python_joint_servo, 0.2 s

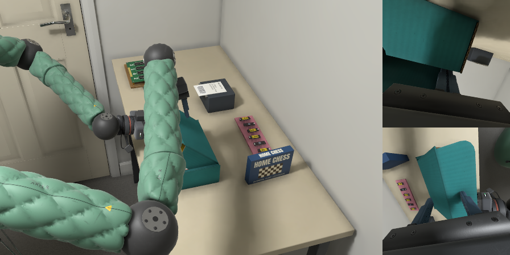R joints 67 30 -69 105 62 -100 -14, 776 -46 201, 18 -3 -98, -97 16 -18, 66. L joints 50 39 -83 113 -28 -66 94, 791 57 98, 98 -13 -17, 12 99 -5, 3. Torso joints 743. Base. Camera 400 -947 944, 34 70 -63, 90 -43 0
right.servo_j([1.161, 0.529, -1.205, 1.836, 1.074, -1.751, -0.239])
right.gripper.move(0.066)
left.servo_j([0.870, 0.673, -1.456, 1.968, -0.493, -1.153, 1.645])
left.gripper.move(0.003)
torso.move(0.743)
base.move(0.000, 0.000, 0.000)

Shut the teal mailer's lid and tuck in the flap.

right.servo_j([1.142, 0.529, -1.217, 1.832, 1.064, -1.740, -0.240])
right.gripper.move(0.064)
left.servo_j([0.872, 0.673, -1.455, 1.970, -0.485, -1.158, 1.641])
left.gripper.move(0.004)
